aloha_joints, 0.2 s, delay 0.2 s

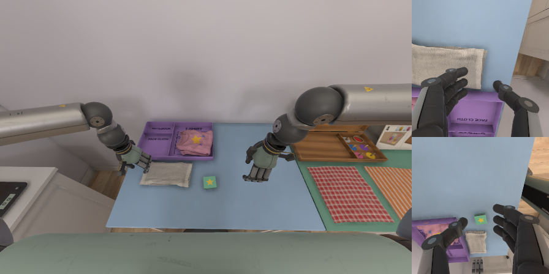R joints 111 53 -109 141 -69 7 -1, 358 -168 964, 0 18 -98, -100 2 0, 47, tips 0 -33 145, 23 32 147, 0 32 146, -23 32 147. L joints 99 62 -114 122 -74 -5 57, 416 308 868, 0 0 -100, 2 100 0, 47, tips 0 33 145, 23 -32 147, 0 -32 147, -23 -32 147. Torso joints 729. Base. Head 0 52. Camera 130 0 1449, 62 0 -79, 0 -100 0
[1.723, 1.082, -1.993, 2.132, -1.288, -0.090, 1.003, 0.37, 0.000, 0.033, 0.145, 0.023, -0.032, 0.147, 0.000, -0.032, 0.147, -0.023, -0.032, 0.147, 1.945, 0.926, -1.902, 2.460, -1.202, 0.125, -0.017, 0.38, 0.000, -0.033, 0.145, 0.023, 0.032, 0.147, 0.000, 0.032, 0.146, -0.023, 0.032, 0.147, 0.729, 0.000, 0.000, 0.000, -0.002, 0.901]

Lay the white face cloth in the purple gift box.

[1.712, 1.082, -1.993, 2.123, -1.274, -0.090, 0.992, 0.37, 0.000, 0.033, 0.145, 0.023, -0.031, 0.147, 0.000, -0.032, 0.147, -0.023, -0.031, 0.147, 1.945, 0.923, -1.901, 2.461, -1.203, 0.124, -0.013, 0.38, 0.000, -0.033, 0.145, 0.023, 0.032, 0.147, 0.000, 0.032, 0.146, -0.023, 0.032, 0.147, 0.729, 0.000, 0.000, 0.000, -0.002, 0.901]
